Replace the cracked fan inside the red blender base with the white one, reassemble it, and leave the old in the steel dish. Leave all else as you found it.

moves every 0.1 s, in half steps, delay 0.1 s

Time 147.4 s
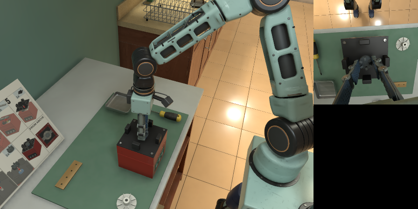C541 R497667407500600500484500401036e570551414

R500500500500386500500
R500500500500384500500
R500500500500384500500e511536549
R500500500498386501500
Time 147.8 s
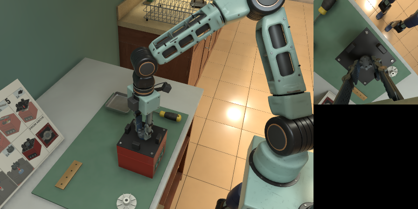C541 R497667407500600500573500432036e572557423

R500500500498386501500
R502500499500386500500e508542542
R502500499500384500500
R502500499498386501500
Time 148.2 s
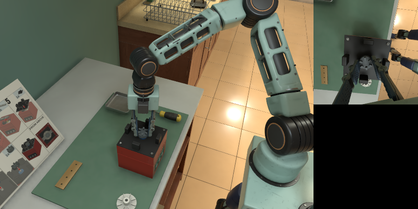C541 R496667407500600500599500512036e573566433

R502500499500386500500e502546538
R502500499500386500500
R502500499498386501500
R502500499500386500500e500546528
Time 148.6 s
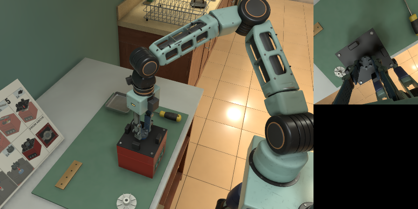C541 R496667407500600500555500584036e574575441

R502500499500394500500
R502500499500432500500
R502500499500476500500
hold
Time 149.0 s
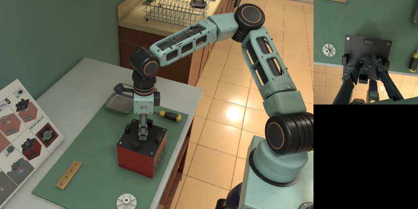C541 R496667407500600500496500600036e574583446

hold
R502500499499548498511
R502500499499598498500e502466482
R500500500500616500500
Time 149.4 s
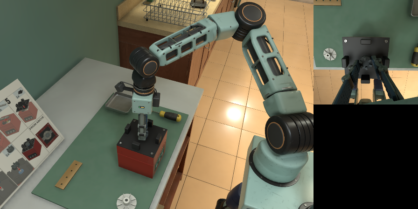C541 R497667407500600500520500598041e574582445

R500500500500616500500
R500500500500616500500e504456471
R500498500500616500500
R500500500500614500500
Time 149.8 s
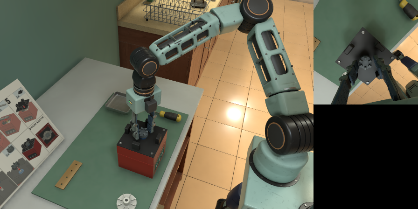C541 R497667407500600500588500547047e574572439

R497500499500614500500e499458464
R500500500500614500500
R501500502500614500500
R500498500500612500500e495462459
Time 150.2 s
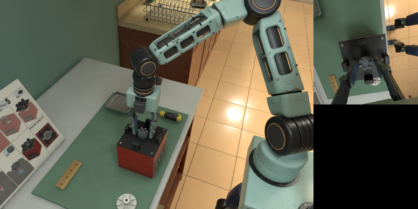C541 R497667407500600500593500463047e573563430

R499498498500616500500
R500500500500616500500e493468455
R500500500500614500500
R500500500500614500500
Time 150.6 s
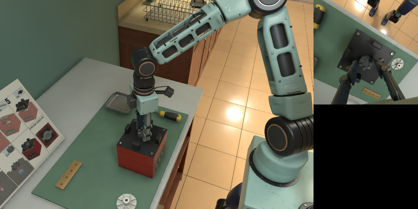C541 R497667407500600500531500405047e572555421

R500500500500614500500e490476459
R500500500500612500500
R500500500500614500500
R500500500500616500500e490484463
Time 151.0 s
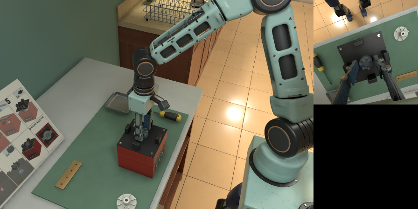C541 R497667407500600500448500415047e570549411

R500500500500614500500
R501500502500612500500
R500500500500614500500
R499500498500614500500e494492474
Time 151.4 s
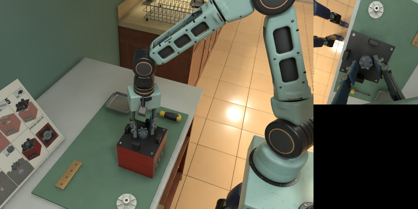C541 R497667407500600500401500485047e567546403

R500498500500616500500
R500500500500614500500
R499500498500598500460
R500500500500518500460
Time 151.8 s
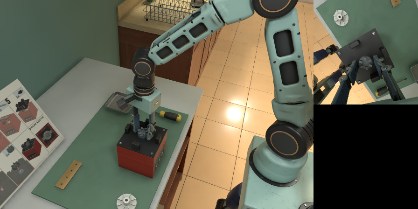C541 R497667407500600500424500565047e566544396

R501500502500432500460e506504521
R501500502500392500460
R500500500500386500500
R500500500500384500500e510508531
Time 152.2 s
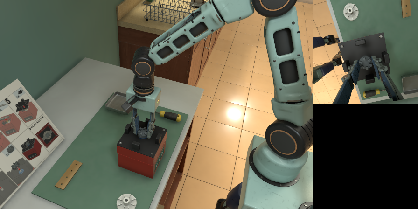C541 R497667407500600500403500523037e566545398

R500500500500386500500
R502500499500386500500e512512536
R502500499500384500500
R502500499500384500500
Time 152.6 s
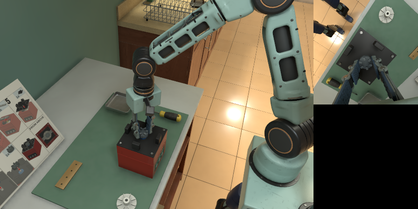C541 R496667407500600500420500440037e568547405

R502500499500384500500e510518541
R502500499500386500500
R502500499500386500500
R502500499500386500500e510528548
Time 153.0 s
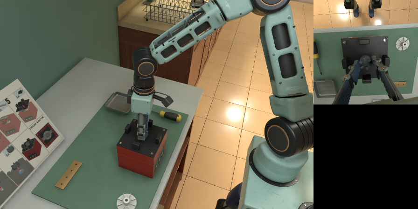C541 R496667407500600500494500400037e570550414

R502500499500384500500
R503500501500386500500
R500500500500386500500e508538548
R500500500500386500500
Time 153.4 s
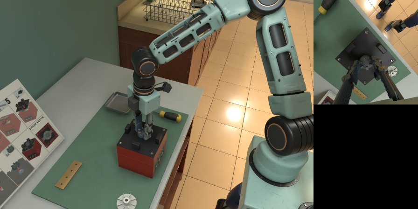C541 R496667407500600500573500432037e572557424

R502500499500384500500
R503500501500386500500e507544545
R501500502500386500500
R501500502500384500500
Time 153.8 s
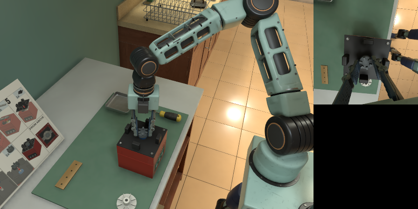C541 R496667407500600500599500512037e574566434

R500500500500386500500e501546536
R501500502500386500500
R501500502500386500500
R500500500500386500500e500546528
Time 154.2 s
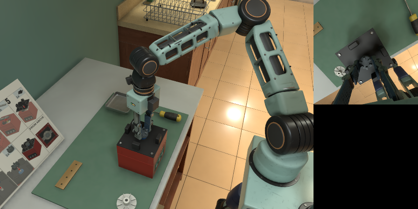C541 R496667407500600500555500584037e574576441

R500500500500392500500
R500500500500434500500
R500500500500478500500
hold
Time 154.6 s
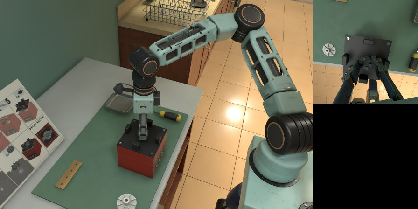C541 R496667407500600500496500600037e573583446

hold
R500500500500548500510e504486494
R500500500500596500500
R500500500500614500500
